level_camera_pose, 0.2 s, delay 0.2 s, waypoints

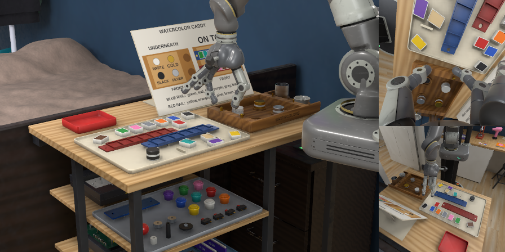R 98 541 1822, -2 100 2, -82 -3 58, 50, tips 0 -38 176, 30 124 157, 0 36 179, -30 122 159. Camera 639, 0 33 95, 100 1 0
R525635705498600502418497558050t500500500i500500500m500500500r500500500

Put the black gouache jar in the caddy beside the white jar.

R508637686497600502419496558049m500499500r500503497
